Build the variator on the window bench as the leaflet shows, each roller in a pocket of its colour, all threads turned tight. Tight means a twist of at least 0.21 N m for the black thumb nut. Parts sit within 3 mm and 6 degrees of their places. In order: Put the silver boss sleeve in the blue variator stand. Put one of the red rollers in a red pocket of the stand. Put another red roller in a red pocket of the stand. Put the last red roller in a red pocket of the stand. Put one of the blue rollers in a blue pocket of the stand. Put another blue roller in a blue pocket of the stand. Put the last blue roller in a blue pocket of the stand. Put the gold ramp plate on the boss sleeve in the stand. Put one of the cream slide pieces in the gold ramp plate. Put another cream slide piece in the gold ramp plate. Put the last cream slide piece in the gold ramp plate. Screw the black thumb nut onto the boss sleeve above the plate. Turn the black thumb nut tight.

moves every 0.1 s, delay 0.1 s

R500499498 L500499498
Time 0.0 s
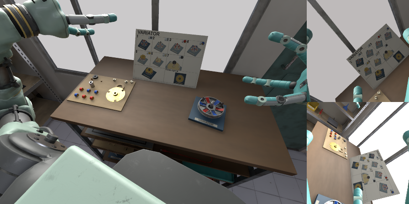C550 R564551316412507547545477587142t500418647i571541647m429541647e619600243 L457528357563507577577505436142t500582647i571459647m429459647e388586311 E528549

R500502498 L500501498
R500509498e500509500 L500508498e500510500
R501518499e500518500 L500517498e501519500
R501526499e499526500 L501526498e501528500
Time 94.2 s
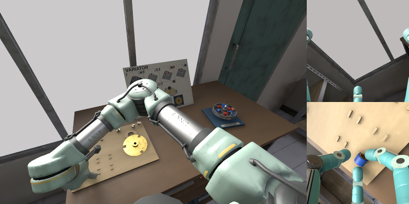C536 R435628310484591539535542416026t500480647i518510646m482511647e494557333 L369533259468507595595505531142t500582647i571459647m429459647e372591175 E470536

Rt500505500i496498500m504498500
Rt500505500i496498500m504498500
Rt500505500i496498500m504497500
Rt500505500i501500500m500500499
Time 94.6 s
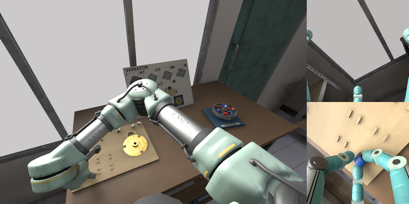C536 R435628310484591539535542416015t500486647i515508647m486508647e494557333 L369533259468507595595505531142t500582647i571459647m429459647e372591175 E470536

Rt500505500i501501500m500501500
Rt500505500
Rt500505500
Rt500502499i496498498m504498498
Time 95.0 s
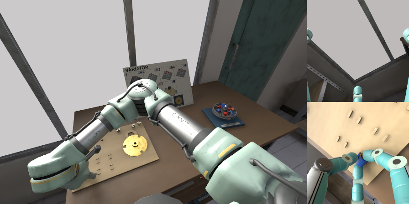C536 R435628310483591539535542416013t500491647i516509647m485509647e494557333 L369533259468507595595505531142t500582647i571459647m429459647e372591175 E470536

Rt500504497i491495496m508495496
Rt500507495i488493494m512493494
Rt500508495m510494495
R501497500i490495495
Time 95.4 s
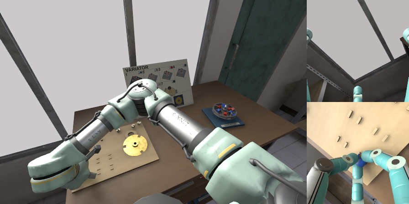C536 R435628310484591539535542416009t500492646i514507646m487507646e494557333 L369533259468507595595505531142t500582647i571459647m429459647e372591175 E470536

R502487500t500507496
R503475501
R511463505499501501500t500506497
R522458511498502501500
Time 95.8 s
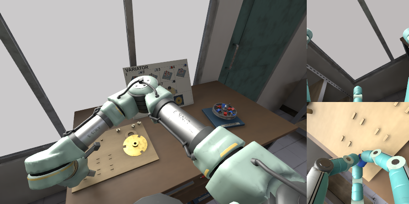C536 R435623310483591539535542416008t500493645i514507646m487507646e495554334 L370533259468507595595505531142t500582647i571459647m429459647e372591175 E470536

R536460519498503503500
R547466526497504504500
R556475530497505504500
R560482533496506504500
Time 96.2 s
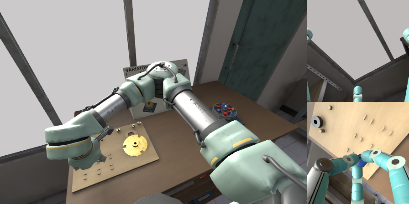C536 R445611316482591537531541414008t500493645i514507646m487507646e508545340 L370534259468507595595505531142t500582647i571459647m429459647e372591175 E470536

R563487534497507504500
R564489534497507504500
R565491534497507503500
R565492535498507502500
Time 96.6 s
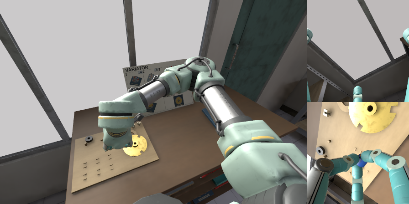C536 R469605330479592534521538410008t500493645i514507646m487507646e536544348 L369533259468507595595505531142t500582647i571459647m429459647e372591175 E470536

R565493535498507500500
R564492535499508499500t500505497m510496495e576499486
R564493535500508498500e572499481
R564493535500508498500e568499476
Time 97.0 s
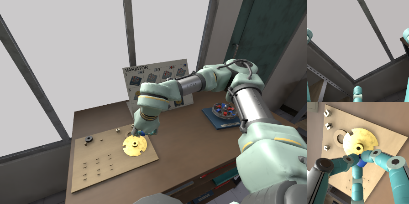C536 R492603343482592534512536408008t500493645i514507646m487507646e566545346 L369533259468507595595505531142t500582647i571459647m429459647e372591175 E470536

R565494534501508497500
R564494535501509497500
R565495534502509496500
R564495535502509496500
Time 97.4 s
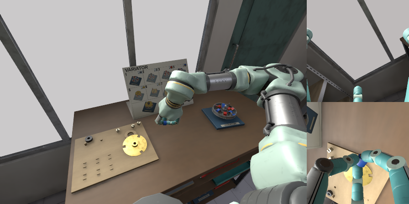C536 R515601356488593536504537407008t500494645i514507646m487507646e590546337 L369533259468507595595505531142t500582647i571459647m429459647e372591175 E470536

R564495535501509496500
R564495535501509496500
R564496535500508497500
R564496535499508497500
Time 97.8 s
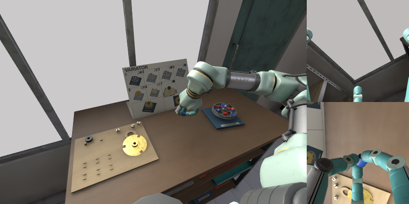C536 R538600369497593538495538407008t500494645i514507646m487507646e606549326 L369533259468507595595505531142t500582647i571459647m429459647e371591175 E470536

R564496535498508498500
R564496534498508498500
R564497535497508499500
R563498535496508500500
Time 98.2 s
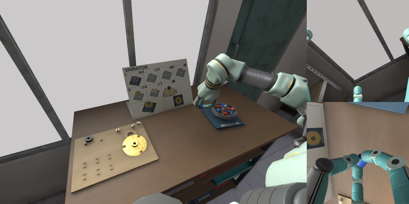C536 R562599382502594535487535407008t500494645i514507646m487507646e614552318 L369533259468507595595505531142t500582647i571459647m429459647e371591175 E470536

R563499535494508500500
R561500533493508500500
R559501532493507500500e489493511
R555504530493507500500t500504498i489496495m511496495e485491515
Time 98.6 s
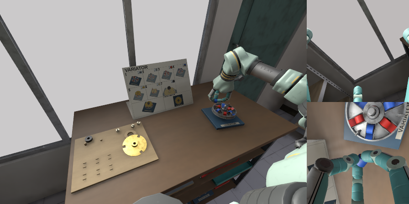C536 R581599393504596528479528406008t500494645i514507646m487507646e615553317 L369533259468507595595505531142t500582647i571459647m429459647e371591175 E470536

R550509528494506500500
R543515523495506500500
R530519516497504500500
R516520508
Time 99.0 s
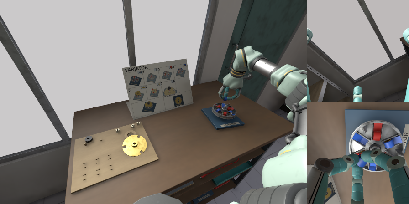C536 R601604405505598519471519406008t500493645i513507646m487507646e609550323 L369533259468507595595505531142t500582647i571459647m429459647e371591175 E470536

R505514502
R501506499
hold
hold
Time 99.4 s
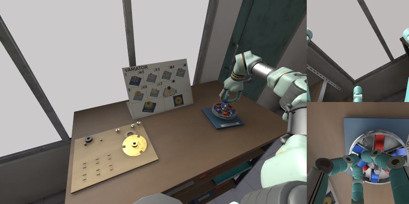C536 R604609406506598518470519407008t500493645i513507646m487507646e607552325 L369533259468507595595505531142t500582647i571459647m429459647e371591175 E470536

hold
Ri489496494
hold
R499498498
R498498498i489496495
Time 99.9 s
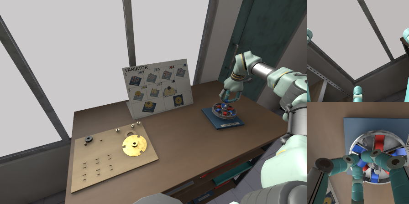C536 R604609406506598518470519407008t500493645i513507646m487507646e607552325 L369533259468507595595505531142t500582647i571459647m429459647e371591175 E470536

Rm511497494
hold
hold
R500505499
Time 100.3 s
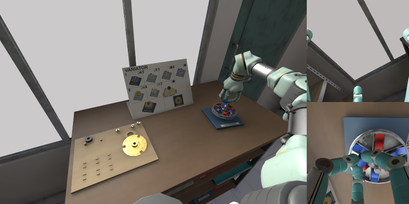C536 R604609406506598518470519407008t500493645i513507646m487507646e607552325 L369533259468507595595505531142t500582647i571459647m429459647e371591175 E470536

R499511499500500499500
R499515499
R499514499
R500513499
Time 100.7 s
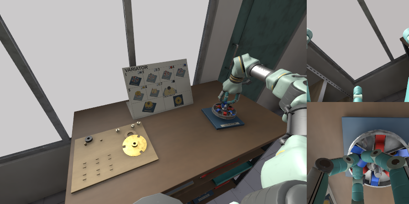C536 R603613406507598518470519407008t500493645i514507646m487507646e607553325 L369533259468507595595505531142t500582647i571459647m429459647e371591175 E470536

R500510499
R500506498m511496495
hold
hold
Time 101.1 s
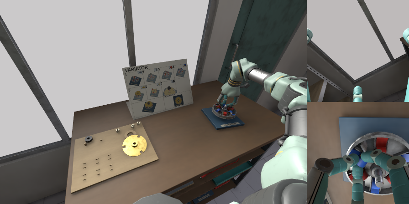C536 R603617406507598518470519407008t500493645i514507646m487507646e606554325 L369533259468507595595505531142t500582647i571459647m429459647e371591175 E470536

R500498499
Ri488496494
hold
Rt500503499i491497496m508497496
Rt500501500i497499499m503499499
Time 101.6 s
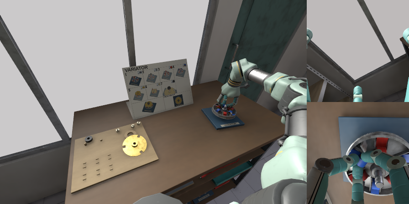C536 R603617406507598518470519407008t500493645i513507646m487507646e606554325 L369533259468507595595505531142t500582647i571459647m429459647e371591175 E470536

R500497498t500499500i501500500m499500500
Rt500498500i502501500m498501500
R500495499t500497500i503502500m497502500
R500487499t500496500i503502500m497502500
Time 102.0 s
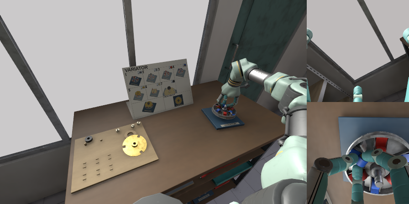C536 R603617406507598518470519407012t500492646i515508646m485508646e607554325 L369533259468507595595505531142t500582647i571459647m429459647e371591175 E470536

R498477498t500484500i510506500m490506500
R492466495501499500500t500484500i508505500m492505500
R482462489503498499500t500487501i505504500
R466467482507497499500t500494501
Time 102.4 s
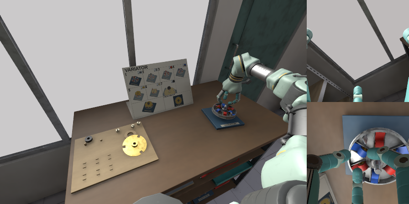C536 R602609405507598519471520406035t500477646i523513646m477512646e607553325 L369533259468507595595505531142t500582647i571459647m429459647e371591175 E470536

R453478475509496499500
R443489470511496499500
R438495467511495499500
R436499467510495500500
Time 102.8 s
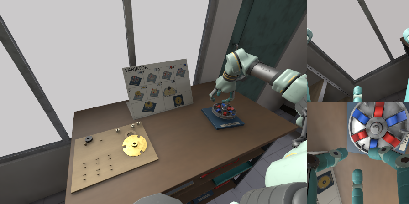C536 R588602399507596529475529408039t500473647i524514646m476513646e613552318 L369533259468507595595505531142t500582647i571459647m429459647e371591175 E470536

R436500467507495501500
R436501467505495502500
R436502467504494502500e487494513
R436503467502494503500e483492518
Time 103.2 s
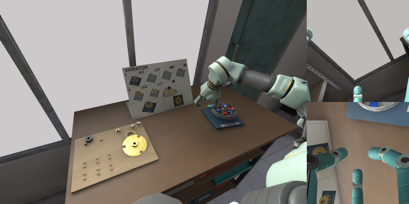C536 R562602386505592540481540410039t500473647i524514646m476513646e614553318 L369533259468507595595505531142t500582647i571459647m429459647e371591175 E470536

R437503468501494504500e479491521
R437504468499494504500
R438505468498494504500
R437505468496494504500
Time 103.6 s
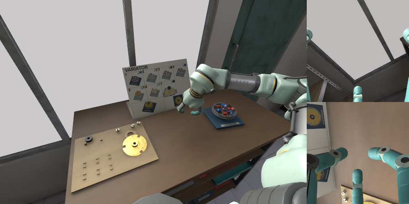C536 R539603375498591541486540410039t500473647i524514646m476513646e607550325 L369533259468507595595505531142t500582647i571459647m429459647e371591175 E470536

R438506469495495503500
R437506469494495502500
R437507469493495501500e444494532
R437508469490494500500e441494529
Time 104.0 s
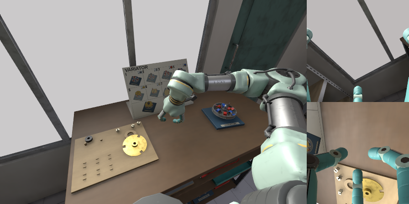C536 R516606363493593535491535407039t500473647i524514646m476513646e593549336 L369533259468507595595505531142t500582647i571459647m429459647e371591175 E470536

R439509470488495498500e436496526
R441512471487495497500
R443512473487495497500
R450518476488496498500
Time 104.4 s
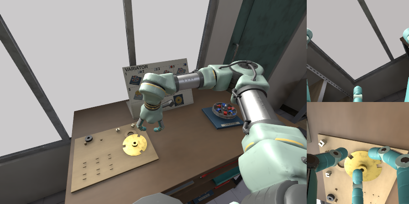C536 R494610352494598521497521402039t500473647i524514646m476513646e570546345 L369533259468507595595505531142t500582647i571459647m429459647e371590175 E470536

R459523479490497498500
R473525486493498499500
R485522492
R495514497
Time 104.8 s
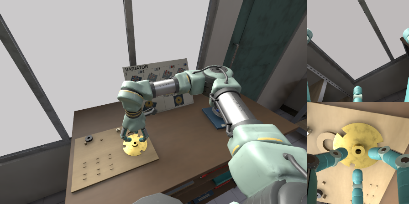C536 R480618345496600509501509400039t500473647i524514646m476513646e552551349 L369533259468507595595505531142t500582647i571459647m429459647e372590175 E470536

R500507498
hold
hold
hold
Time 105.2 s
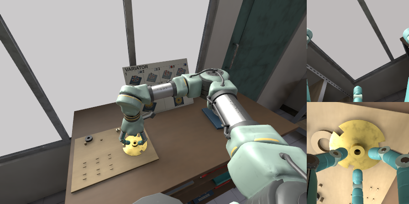C536 R479621344496600509501509400039t500473647i524514646m476513646e550554349 L369533259468507595595505531142t500582647i571459647m429459647e372590175 E470536

hold
hold
R503499501
hold
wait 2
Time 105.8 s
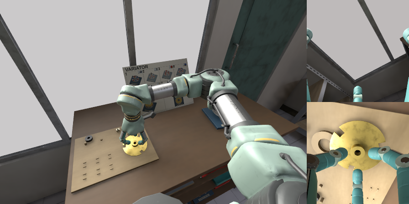C536 R479621345496600509502509400039t500473647i524514646m476513646e551554349 L369533259468507595595505531142t500582647i571459647m429459647e372590175 E470536

hold
R500506501499499499500
R499512502498499499500
R499518501
R500517500
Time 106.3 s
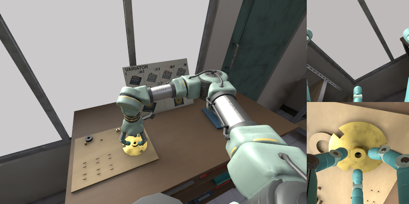C536 R479624345497600507502507400039t500473647i524514646m476513646e550555349 L369533259468507595595505531142t500582647i571459647m429459647e372590175 E470536

R501511500
hold
R501499500500500500500
hold
R501499499
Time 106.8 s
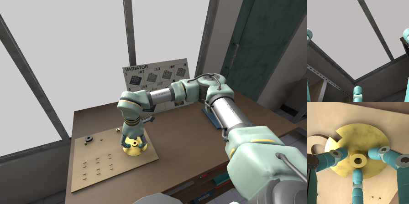C536 R479628345497600507503507400039t500473647i524514646m476513646e550559349 L369533259468507595595505531142t500582647i571459647m429459647e372590175 E470536

hold
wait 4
Rt500505500i497498500m504498500
hold
Rt500505500i497498500
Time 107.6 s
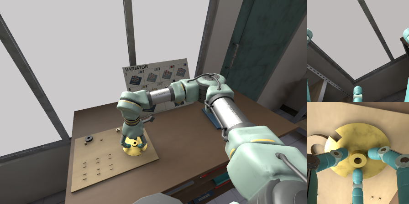C536 R479628345497600507503507400037t500474647i523514646m476513646e549558349 L369533259468507595595505531142t500582647i571459647m429459647e372590175 E470536

Rt500505500i496498500m504498500
Rt500505500m504498500
Rt500501500i496498500
Rt500499500i501500500m504498500
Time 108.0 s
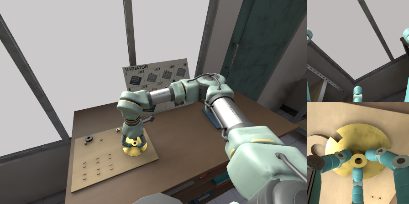C536 R479628345497600507503507400026t500480647i519511647m482510646e549558349 L369533259468507595595505531142t500582647i571459647m429459647e372590175 E470536

Rt500503499i497498499m503498499
Rt500509497i491494496m509495496
Rt500511495i488493494m511494494
R502493499t500509496
R502482499i488493494
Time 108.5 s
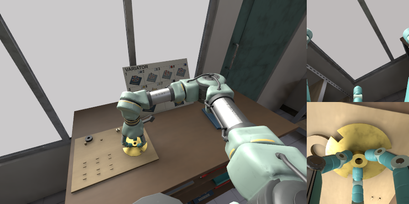C536 R479628345497600507503507400023t500482646i518511646m483509646e549558349 L369533259468507595595505531142t500582647i571459647m429459647e372590175 E470536

R505468501501501501500t500509496i487493494m512494494
R511457503502502501500t500510495i486492493m513493493
R522454507505503502500t500512495i484491492m515492492
R535457512508504502500
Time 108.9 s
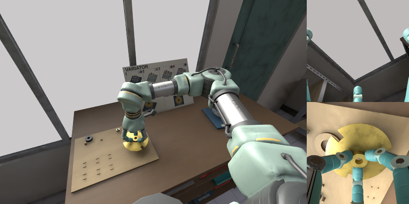C536 R481617346496600508501509400022t500482646i518511646m483509646e552553349 L369533259468507595595505531142t500582647i571459647m429459647e372590175 E470536

R547466517511506504500
R556475521513507504500
R561483523514507504500
R563487524513508504500
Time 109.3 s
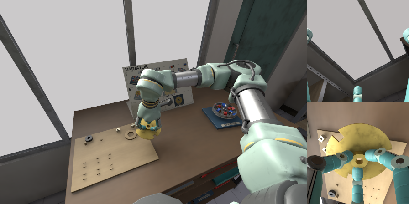C536 R497606353493597523493522403022t500483646i518511646m483509646e569546346 L369533259468507595595505531142t500582647i571459647m429459647e372590175 E470536

R563489523511508503500
R562489524508508501500e557502471
R562490524506508500500m516493492e549503470
R562491525505508499500e545504469
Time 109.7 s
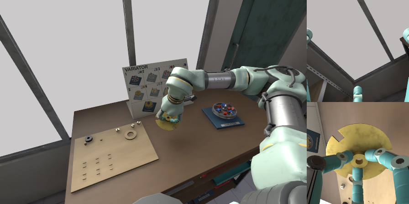C536 R519602362492593535483534407022t500483646i518511646m483509646e591547336 L369533259468507595595505531142t500582647i571459647m429459647e371591175 E470536

R563493524504509498500
R562492525503509497500
R562492525501509497500
R562493525499508498500
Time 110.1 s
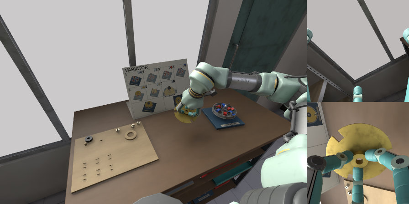C536 R542600372498592540474538411022t500483646i518511646m484510646e607550325 L369533259468507595595505531142t500582647i571459647m429459647e371591175 E470536

R563494525496508499500
R563494525494508500500i483491491m516493492
R562495525491509500500
R562495526489508501500
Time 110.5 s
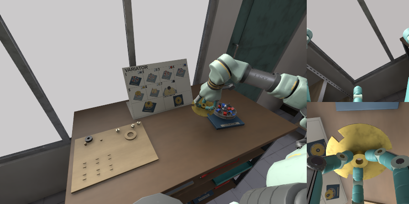C536 R564599382503594535465533412022t500483646i518511646m484510646e615553316 L369533259468507595595505531142t500582647i571459647m429459647e371591175 E470536

R561497525486508502500
R559498525484508503500
R554500523483507503500e481489519
R548502521484506503500e475486525
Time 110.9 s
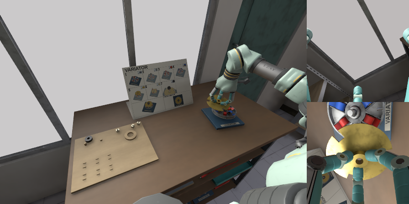C536 R586599391503599516456516412022t500483646i518511646m484510646e615552317 L369533259468507595595505531142t500582647i571459647m429459647e371591175 E470536

R541505517487505502500
R529511511491504501500
R516515505
R507511501
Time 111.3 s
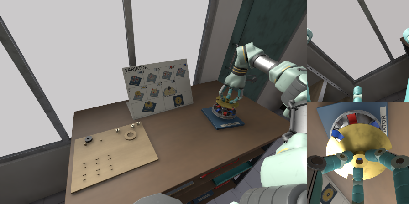C536 R600603396500600500451500413022t500483646i518511646m484510646e606549325 L369533259468507595595505531142t500582647i571459647m429459647e371591175 E470536

hold
hold
hold
hold
